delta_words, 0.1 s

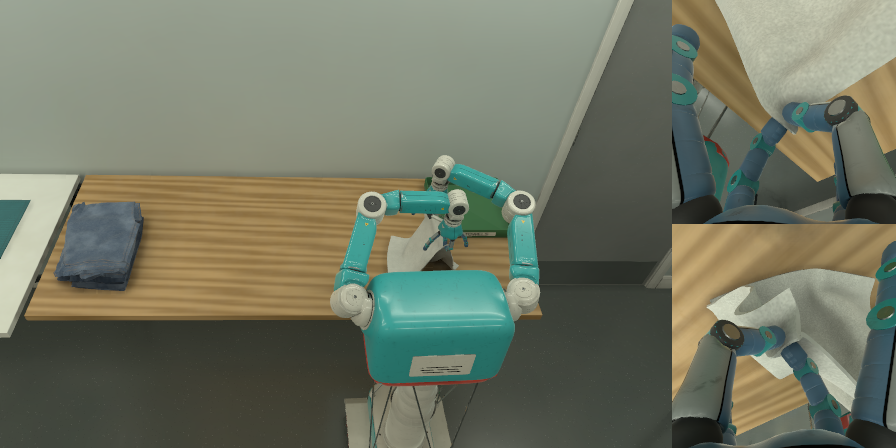R 434 1447 1514, 1 100 -1, 13 -1 -99, 1, tips 0 -8 120, 83 0 119, 0 6 118, -79 0 121. L 456 1451 1339, 1 100 0, -14 0 99, 0, tips 0 8 119, 76 0 122, 0 -6 119, -75 0 122. Base. Camera 1643, 3 71 70, 100 -4 0

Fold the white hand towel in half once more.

R right 4 down 7 near 4 cw 1 close 1t500522482i500500500m500469471r500500500 L left 1 down 5 near 4 cw 2 close 1t500478482i500500500m500531470r500500500 B500500500
